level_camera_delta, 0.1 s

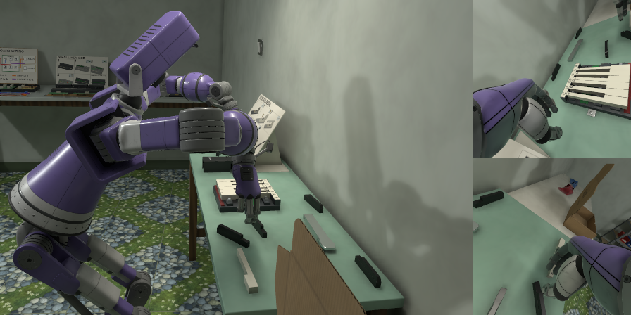R 58 497 997, -2 99 10, 15 11 -98, 27, tips 15 26 125, 24 68 125, 6 68 125, -10 40 66. L 32 443 1495, 0 100 -1, -87 0 50, 26, tips 15 -26 124, 24 -67 125, 6 -68 126, -10 -40 66. Base. Camera 1415, 1 32 95, 100 -5 0

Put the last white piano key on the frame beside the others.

R499500470501458500501t500501500i500500500m500500500r500500500 L500500500500500500501t500500500i500500500m500500500r500500499
